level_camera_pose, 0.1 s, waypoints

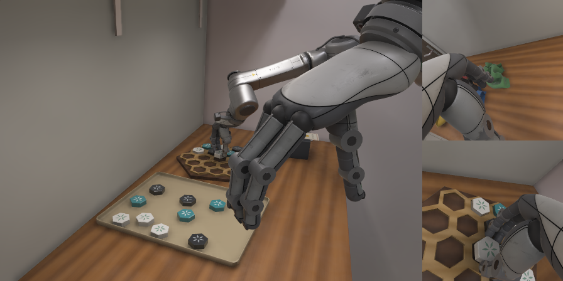R 53 463 1111, 0 100 0, -41 1 91, 37, tips 14 23 134, 26 76 136, 7 76 135, -11 46 62. L 92 163 294, 0 100 0, 95 0 32, 104, tips 9 10 133, 25 -112 135, 6 -113 135, -11 -113 131. Base. Camera 514, 2 36 93, 100 -4 0
R513616528500600500459501591037t500500500i500500500m500500500r500500500 L523541323500600500595500532104t500500500i500500500m500500500r500500500 B500500500

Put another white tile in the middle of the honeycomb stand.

R513616529500600500462500592022t501509498i499497499m500495498 B501500500
